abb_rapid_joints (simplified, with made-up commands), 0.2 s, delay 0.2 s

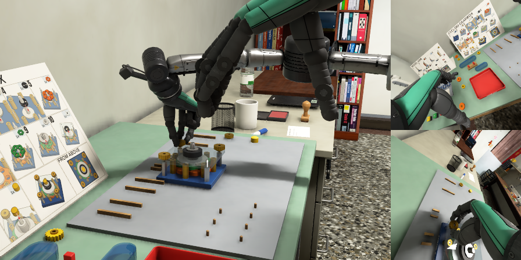R joints 110 18 -99 42 -109 113 -49, 663 -275 78, -1 0 -100, -37 -93 0, 17, tips 11 31 124, 25 61 125, 5 64 125, -10 43 56, -22 42 51. L joints 114 82 -51 126 93 -100 43, 423 293 307, 0 0 -100, -100 0 0, 96, tips 15 12 123, 21 -106 124, 4 -106 125, -13 -107 122, -28 -104 102. Torso joints 131. Base. Camera 401 732 408, 21 -94 -28, -98 -22 1
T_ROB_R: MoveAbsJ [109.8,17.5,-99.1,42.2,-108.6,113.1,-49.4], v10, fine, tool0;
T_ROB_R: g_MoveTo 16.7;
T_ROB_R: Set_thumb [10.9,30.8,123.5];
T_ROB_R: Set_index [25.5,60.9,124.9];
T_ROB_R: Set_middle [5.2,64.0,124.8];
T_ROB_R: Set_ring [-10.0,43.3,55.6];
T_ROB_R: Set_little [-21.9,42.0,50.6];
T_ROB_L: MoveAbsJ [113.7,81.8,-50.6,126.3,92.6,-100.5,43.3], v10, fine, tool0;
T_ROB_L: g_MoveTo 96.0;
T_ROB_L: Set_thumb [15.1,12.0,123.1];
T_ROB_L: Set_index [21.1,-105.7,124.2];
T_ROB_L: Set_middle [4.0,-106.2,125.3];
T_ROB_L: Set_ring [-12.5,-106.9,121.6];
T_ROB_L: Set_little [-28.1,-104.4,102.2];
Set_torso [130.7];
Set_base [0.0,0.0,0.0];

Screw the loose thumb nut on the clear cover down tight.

T_ROB_R: MoveAbsJ [109.6,16.5,-98.9,39.9,-108.2,113.9,-48.5], v50, fine, tool0;
T_ROB_R: g_MoveTo 2.1;
T_ROB_R: Set_thumb [22.1,57.1,113.1];
T_ROB_R: Set_index [22.0,48.2,119.9];
T_ROB_R: Set_middle [5.2,50.5,118.7];
T_ROB_R: Set_ring [-9.9,43.2,55.7];
T_ROB_R: Set_little [-21.2,41.3,51.3];
T_ROB_L: MoveAbsJ [113.7,81.9,-50.6,126.3,92.7,-100.4,43.3], v10, fine, tool0;
